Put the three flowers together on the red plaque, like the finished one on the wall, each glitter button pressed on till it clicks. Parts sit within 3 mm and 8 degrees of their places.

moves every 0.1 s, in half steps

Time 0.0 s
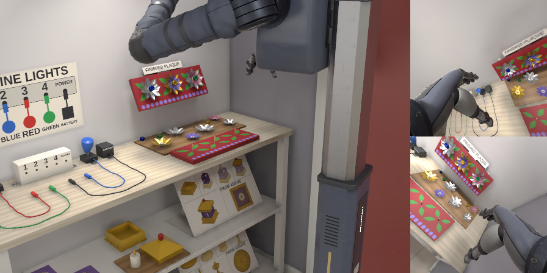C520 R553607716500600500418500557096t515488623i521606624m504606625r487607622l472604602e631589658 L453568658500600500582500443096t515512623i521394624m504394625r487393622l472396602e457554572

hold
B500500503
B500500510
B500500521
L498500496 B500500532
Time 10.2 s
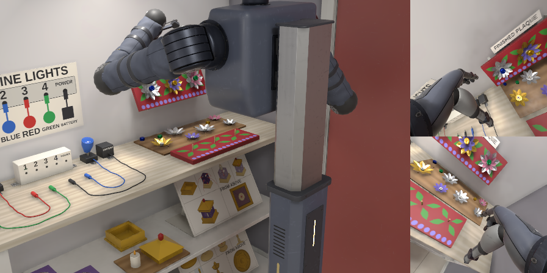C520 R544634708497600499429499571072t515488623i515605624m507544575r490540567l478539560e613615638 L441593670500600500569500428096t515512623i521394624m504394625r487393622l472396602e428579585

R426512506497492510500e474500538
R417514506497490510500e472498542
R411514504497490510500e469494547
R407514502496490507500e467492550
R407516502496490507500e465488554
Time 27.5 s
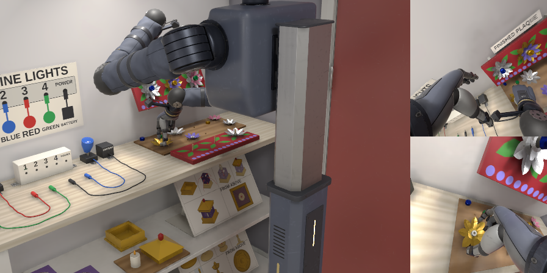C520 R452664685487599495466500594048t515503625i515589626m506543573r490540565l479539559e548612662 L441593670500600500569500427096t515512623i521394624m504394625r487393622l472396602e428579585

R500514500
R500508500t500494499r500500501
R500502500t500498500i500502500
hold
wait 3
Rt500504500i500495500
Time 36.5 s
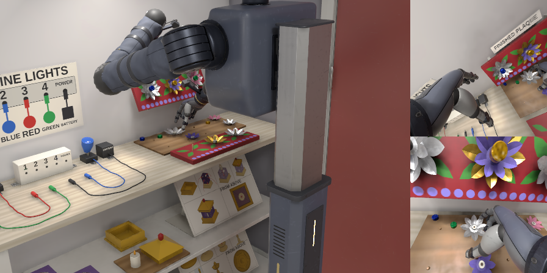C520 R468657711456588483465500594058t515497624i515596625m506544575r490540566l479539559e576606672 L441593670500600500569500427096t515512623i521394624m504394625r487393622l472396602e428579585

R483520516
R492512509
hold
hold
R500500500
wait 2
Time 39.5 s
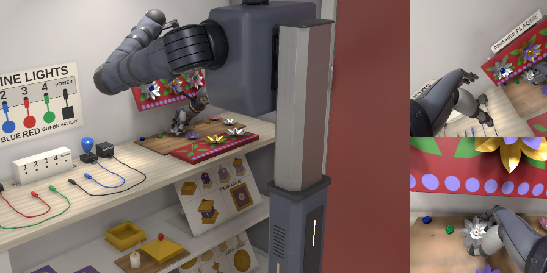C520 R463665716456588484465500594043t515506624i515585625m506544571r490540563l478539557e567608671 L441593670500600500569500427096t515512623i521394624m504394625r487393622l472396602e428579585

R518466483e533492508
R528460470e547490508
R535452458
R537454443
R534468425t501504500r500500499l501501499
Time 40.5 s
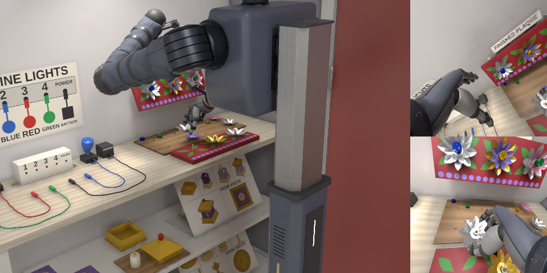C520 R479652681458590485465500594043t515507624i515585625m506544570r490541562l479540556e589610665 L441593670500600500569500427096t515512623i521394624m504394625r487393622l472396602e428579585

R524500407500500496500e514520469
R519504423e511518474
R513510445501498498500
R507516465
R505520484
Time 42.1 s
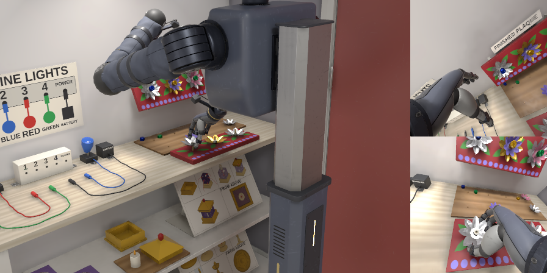C520 R484658662463592487465500594043t515507624i515585625m506544570r490541562l479540555e591616656 L441593670500600500569500427096t515512623i521394624m504394625r487393622l472396602e428579585

hold
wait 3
R502502501
R502506501
R500512500
R498516499
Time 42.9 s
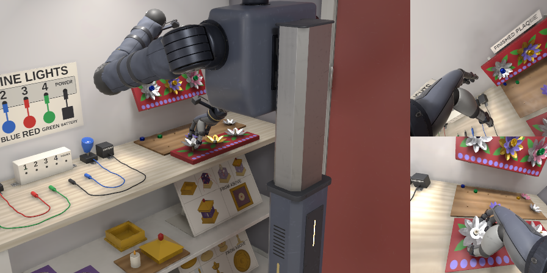C520 R484659662463592487465500594043t516507624i515585625m506544570r490541562l479540555e591616656 L441593670500600500569500427096t515512623i521394624m504394625r487393622l472396602e428579585

R500518500
R500516500500502500500
R500512500
R500508500
hold
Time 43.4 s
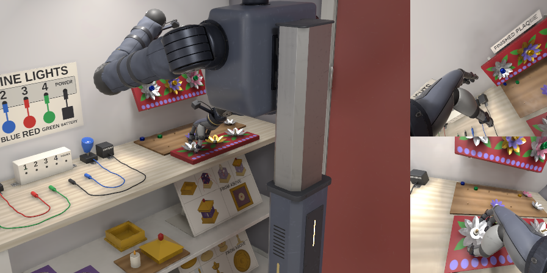C520 R484663662463592487466500594043t516507624i515585625m506544570r490541562l479540555e591617654 L441593670500600500569500427096t515512623i521394624m504394625r487393622l472396602e428579585

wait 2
Rt500502500i500498500
Rt500501500i500500501
Rt500498500i500502500
Rt500497500i500503500
Rt500496500i500504499
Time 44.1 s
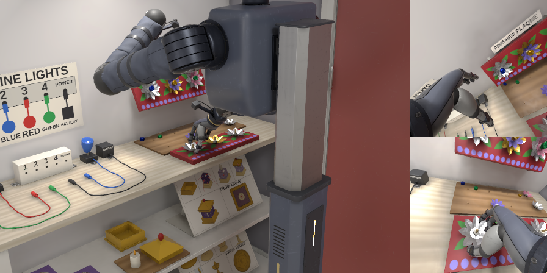C520 R484663662463592487466500594045t515505624i515587625m506544570r490541562l479540555e591617654 L441593670500600500569500427096t515512623i521394624m504394625r487393622l472396602e428579585

Rt500493500i500508500m500500501r500500501l500500501
Rt500493500i500509500m500500503r500500502l500500502
Rm500500504
Rr500500502l500500502
Rr500500502
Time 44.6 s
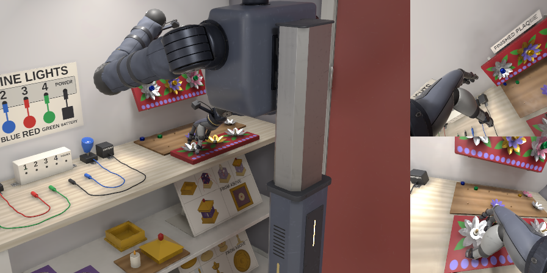C520 R484663662463592487466500594059t515497624i514597625m506544574r490541565l479540558e591617654 L441593670500600500569500427096t515512623i521394624m504394625r487393622l472396602e428579585

hold
R500498500m500500501r500499501l500499501
R500490500
R500478500
R502466501
R502456504e500486519
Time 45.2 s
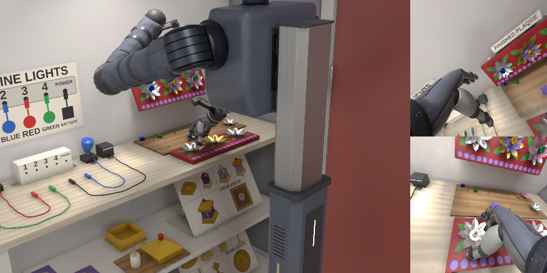C520 R484659662463592487466500594059t515497624i515597625m506544574r490540566l478539559e591617655 L441593670500600500569500427096t515512623i521394624m504394625r487393622l472396602e428579585

R506458518501500498500
R511472540502498497500
R517488564501498494500
R523496585502498492500
R527500594502498492500
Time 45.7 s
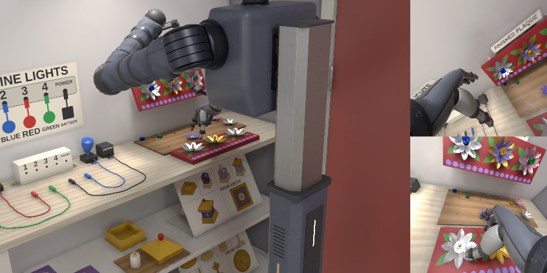C520 R488652675467594488465499594059t515497624i515597625m506544574r490540566l478539559e594610663 L441593670500600500569500427096t515512623i521394624m504394625r487393622l472396602e428579585

R528500597504498493500e519458538
R527498598505498491500e513458536
R528498599505498491500e510462530
R528500599502500492500e506466525
R527502598503500490500e502470524
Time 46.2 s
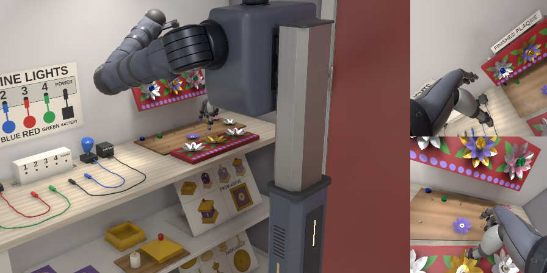C520 R496653702475596491463499593059t515497624i515597625m506544574r490540566l478539559e597599672 L441593670500600500569500427096t515512623i521394624m504394625r487393622l472396602e428579585

R525500597505498491500
R522500598505498491500
R521500600504500493500
R518500600503500495500
R516500601503498495500
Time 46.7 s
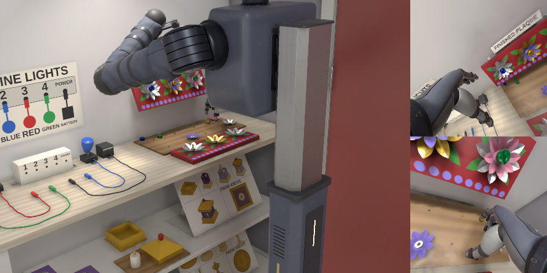C520 R502653729482598494462499593059t515497624i515597625m506544574r490540566l478539559e594593678 L441593670500600500569500427096t515512623i521394624m504394625r487393622l472396602e428579585

R513500602503498495500
R511500598
R507494596504500498500
R509506578503500495500
R507518558
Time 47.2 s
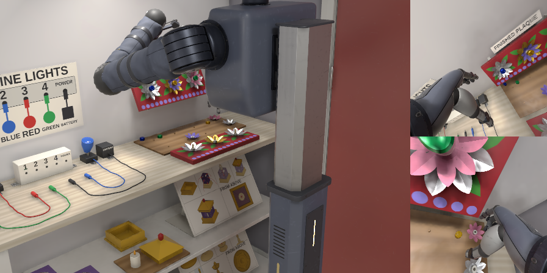C520 R505653755486599495461499592059t515497624i515597625m506544574r490540566l478539559e581591682 L441593670500600500569500428096t515512623i521394624m504394625r487393622l472396602e428579585

R504526535
R501524514
R501518503
hold
hold
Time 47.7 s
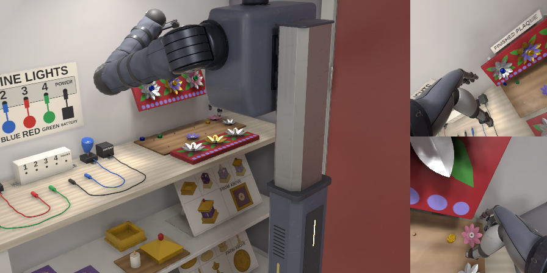C520 R506659760486599496461499592059t515497624i515597625m506544574r490540566l478539559e575592683 L441593670500600500569500427096t515512623i521394624m504394625r487393622l472396602e428579585

hold
hold
hold
R498510499501500498500t500510500i501491500
R497520498t500513500i501487500
R497524498t499508500i500492500
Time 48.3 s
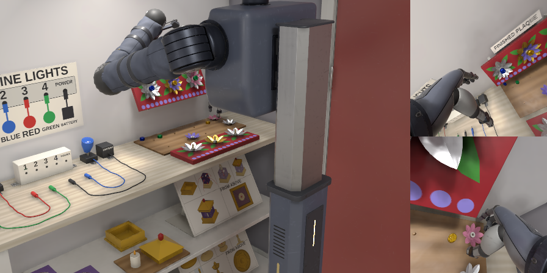C520 R505661760487599496461498592046t516505624i515589625m506544574r490540566l478539559e574593682 L441593670500600500569500427096t515512623i521394624m504394625r487393622l472396602e428579585

R500522500t500510500i500491500m500500499
R500520500t500503500i500497500m501500500
R500516500t500510500i500490500m500500499r500500499
Rt500499500i500501500m500500501r500500501
R500502500
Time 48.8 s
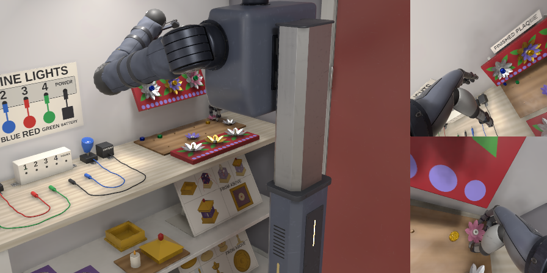C520 R505666760487599496461498592032t515514624i515579625m506544574r490540565l478539559e572595681 L441593670500600500569500427096t515512623i521394624m504394625r487393622l472396602e428579585

Rt500495500i500505500
Rt500498500i500502500
hold
Rm500500499
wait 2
Rt500505500i500495500
hold
Rt500505500i500495500
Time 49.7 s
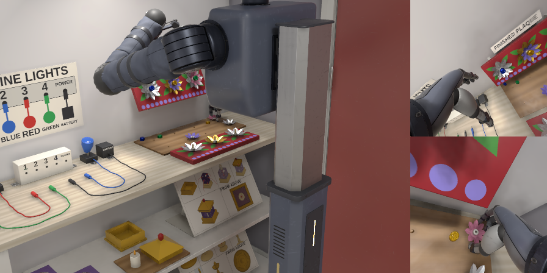C520 R505666760487599496461498592033t515514624i515580625m506544574r490540566l478539559e571595681 L441593670500600500569500427096t515512623i521394624m504394625r487393622l472396602e428579585

Rt500504500i500495500
Ri500495500
Rt500502500i500498500r500500499
R500494500m500500498r500500498l501500499
R500484500m500500497r500500497l501500498
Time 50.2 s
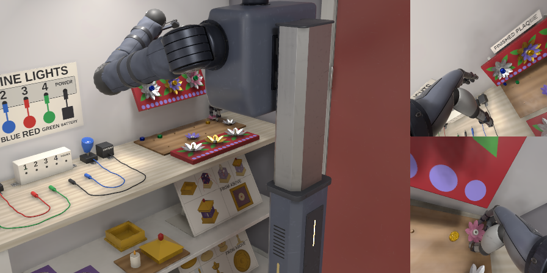C520 R505665760487599496461498592031t515515624i515578626m506544573r490540566l479539559e572595681 L441593670500600500569500427096t515512623i521394624m504394625r487393622l472396602e428579585

R501466498t500503500i500497500
R501450498e526478511
R504444486500504500500
R512448465500508500500
R523466439498512499500
